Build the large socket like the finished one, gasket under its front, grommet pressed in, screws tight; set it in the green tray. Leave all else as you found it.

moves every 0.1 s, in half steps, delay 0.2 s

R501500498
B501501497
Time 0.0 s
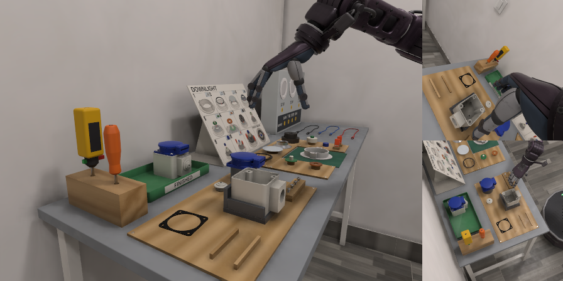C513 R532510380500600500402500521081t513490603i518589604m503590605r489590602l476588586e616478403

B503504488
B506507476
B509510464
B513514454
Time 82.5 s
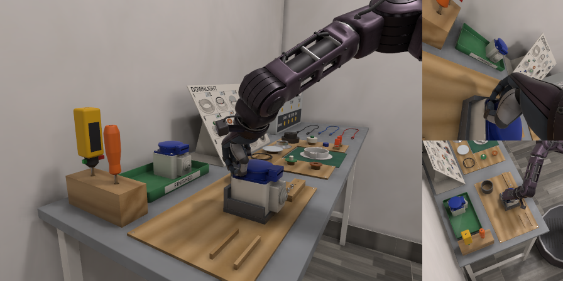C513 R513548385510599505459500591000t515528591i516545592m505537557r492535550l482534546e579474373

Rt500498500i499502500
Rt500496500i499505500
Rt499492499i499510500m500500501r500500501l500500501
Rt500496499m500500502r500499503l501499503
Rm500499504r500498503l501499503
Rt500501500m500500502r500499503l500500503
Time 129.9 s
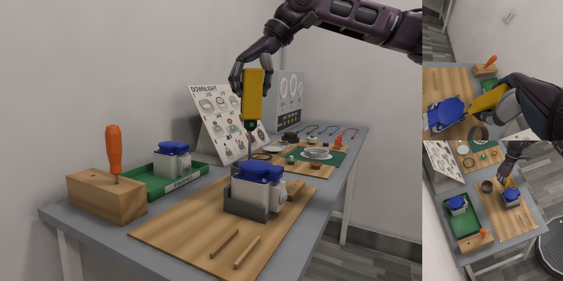C513 R521505395501600503400501498037t512515604i517564605m503564605r490564602l477560592e604482378

hold
hold
hold
hold
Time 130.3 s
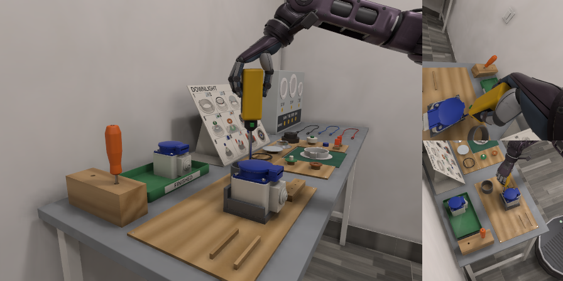C513 R522505395501600503400501498037t512515604i517564605m503564605r489564602l477560592e604482377

Rt503521495i500489498r500497500
R498512499
hold
hold
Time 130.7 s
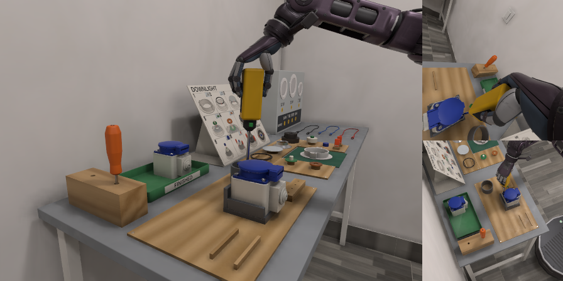C513 R521505395501600503400501498037t513514604i517564605m503564605r489564602l477560592e604482377

hold
hold
hold
hold
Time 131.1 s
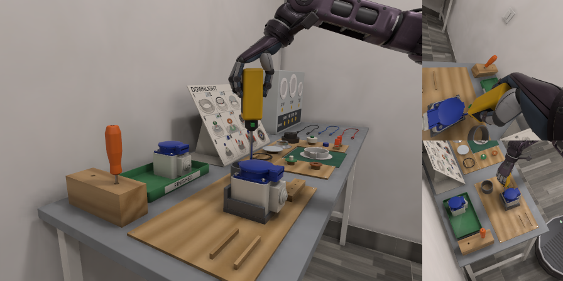C513 R521505395501600503400501498037t513515604i517564605m503564605r489564602l477560592e604482377

hold
R500512500t500521496r500497499
hold
hold
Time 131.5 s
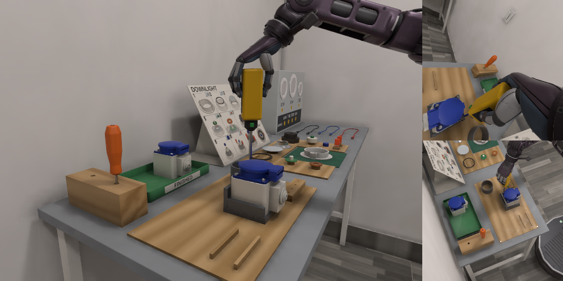C513 R521505395501600503400501498037t514515604i517564605m503564605r489564602l477560592e604482377

R497514501
hold
hold
hold
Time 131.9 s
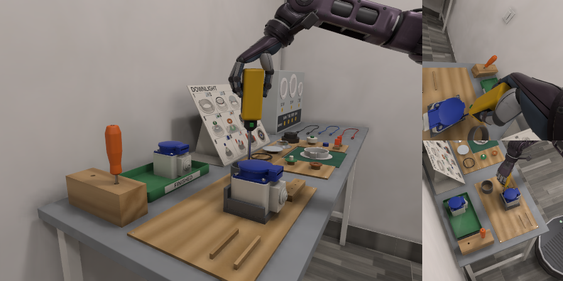C513 R521505395501600503400501498037t513514604i517563605m503564605r489564602l477560592e604482377

hold
R498514499
hold
hold
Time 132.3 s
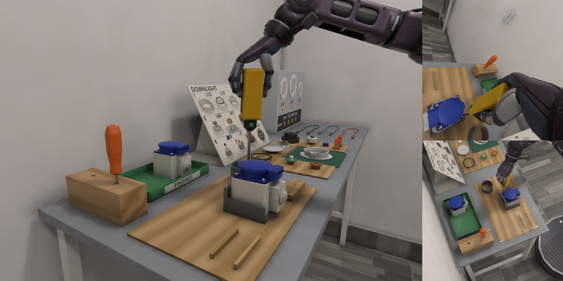C513 R521505395501600503400501498037t513514604i517563605m503564605r489564602l477560592e604482377

hold
hold
hold
hold
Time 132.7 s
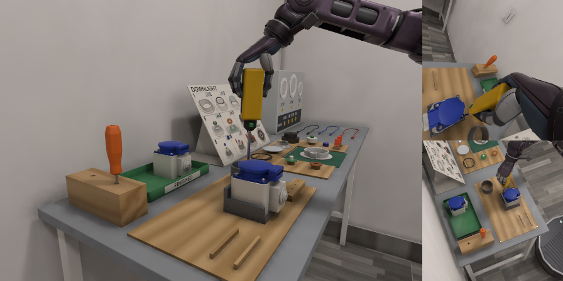C513 R521505395501600503400501498037t513514604i517563605m503564605r489564602l477560592e604482377

hold
hold
hold
hold
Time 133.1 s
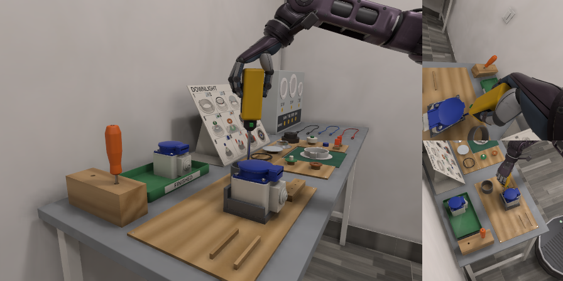C513 R521505395501600503400501498037t513514604i517563605m503564605r489564602l477560592e604482377

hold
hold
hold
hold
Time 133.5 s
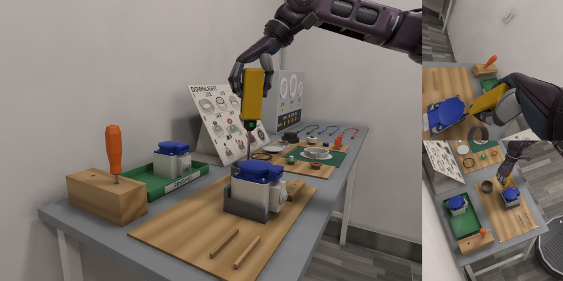C513 R521505395501600503400501498037t513514604i517563605m503564605r489564602l477560592e604482377

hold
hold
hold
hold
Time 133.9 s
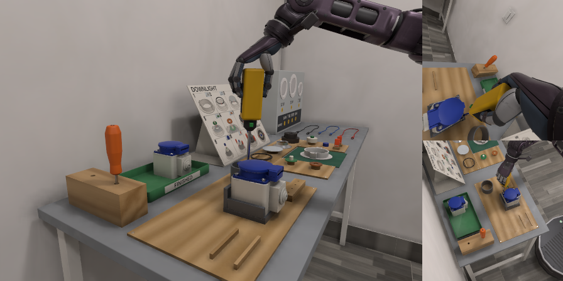C513 R521505395501600503400501498037t513514604i517563605m503564605r489564602l477560592e604482377

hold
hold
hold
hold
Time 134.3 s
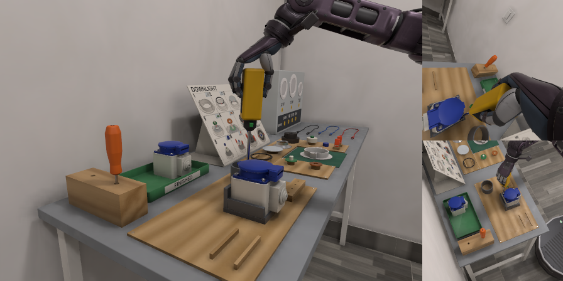C513 R521505395501600503400501498037t513514604i517563605m503564605r489564602l477560592e604482377

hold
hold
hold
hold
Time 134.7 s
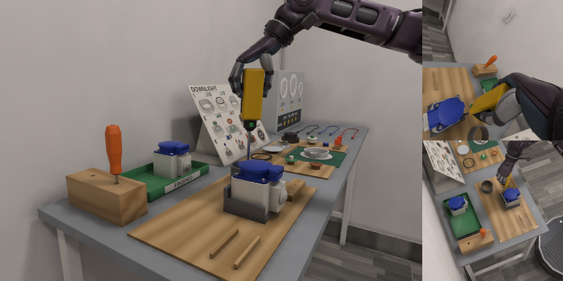C513 R521505395501600503400501498037t513514604i517563605m503564605r489564602l477560592e604482377

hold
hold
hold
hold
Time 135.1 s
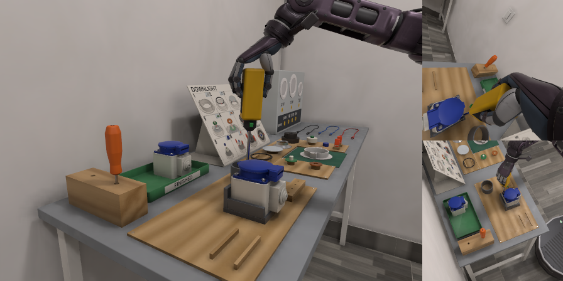C513 R521505395501600503400501498037t513514604i517563605m503564605r489564602l477560592e604482377

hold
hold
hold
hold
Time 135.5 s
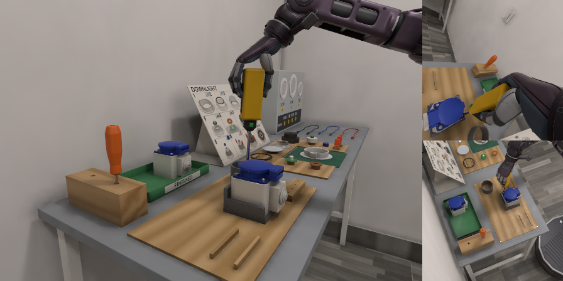C513 R521505395501600503400501498037t512514604i517563605m503564605r489564602l477560592e604482377

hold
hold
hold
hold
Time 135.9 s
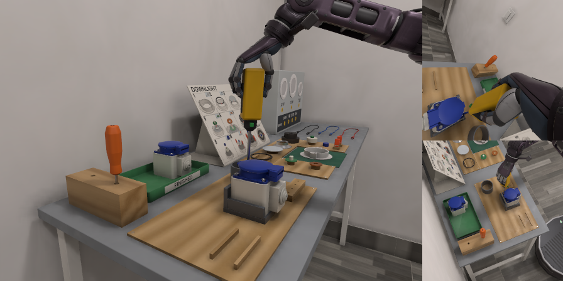C513 R521505395501600503400501498037t512514604i517563605m503564605r489564602l477560592e604482377

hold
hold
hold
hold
